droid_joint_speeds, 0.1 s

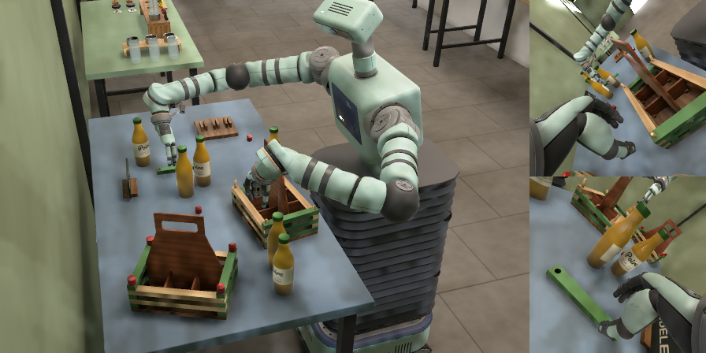R joints 78 47 -53 52 139 -94 -47, 632 -214 51, 0 1 -100, 2 100 1, 43, tips 13 12 104, 17 68 105, 3 67 105. L joints 57 82 -31 110 137 -83 -11, 471 249 163, 0 0 -100, -27 96 0, 34, tips 13 -16 105, 18 -62 106, 4 -63 106. Torso joints 177. Base. Camera 802 1418 1019, -24 -81 -54, -96 29 -1

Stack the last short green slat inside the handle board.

[-0.11, -0.05, 0.02, -0.03, -0.09, 0.10, -0.11, 0.54, -0.001, 0.062, 0.000, 0.000, -0.052, 0.000, 0.000, -0.050, 0.000, 0.00, 0.00, 0.00, 0.00, 0.00, 0.00, 0.00, 0.57, 0.000, 0.000, 0.000, 0.000, 0.000, 0.000, 0.000, 0.000, 0.000, 0.000, 0.000, 0.000, 0.00]
